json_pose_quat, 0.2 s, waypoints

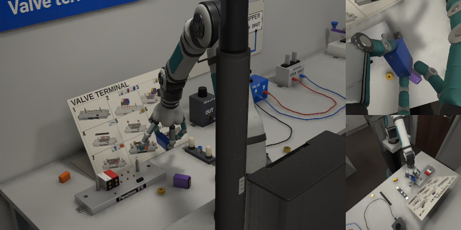R 568 -181 145, 27 -7 -96, -94 -22 -25, 48, tips 0 -33 146, 89 -29 145, 15 21 144, -20 30 147, -90 -29 145. Base. Camera -527 703 935, 68 -57 -45, -66 -75 -3
{"arm": {"position": [0.568, -0.181, 0.145], "rotation": [0.058, -0.770, 0.622, -0.130], "gripper": 0.048, "thumb": [0.000, -0.033, 0.146], "index": [0.089, -0.029, 0.145], "middle": [0.015, 0.021, 0.144], "ring": [-0.020, 0.030, 0.147], "little": [-0.090, -0.029, 0.145]}, "base": [0.000, 0.000, 0.000]}

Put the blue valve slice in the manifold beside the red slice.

{"arm": {"position": [0.587, -0.120, 0.139], "rotation": [0.082, -0.771, 0.630, -0.046], "gripper": 0.033, "thumb": [0.000, -0.025, 0.143], "ring": [-0.015, 0.019, 0.143], "little": [-0.089, -0.029, 0.145]}}
